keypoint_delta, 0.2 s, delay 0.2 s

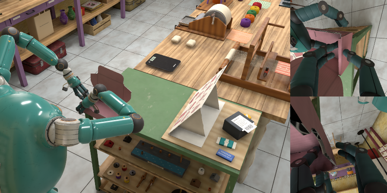R -347 1176 1297, -56 81 21, -57 -19 -80, 44, tips 0 -59 147, 12 1 142, -12 5 144. L -330 1135 1358, 52 82 -26, -64 57 51, 20, tips 0 19 146, 12 -18 147, -12 -17 147. Base. Camera 2057, 1 63 77, 100 -2 0

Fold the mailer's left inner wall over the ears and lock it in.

R495499505495499493501499499t500501501i500501501m500500500 L501502499504497497498502502t500498499i500499500m500500500 B500500500
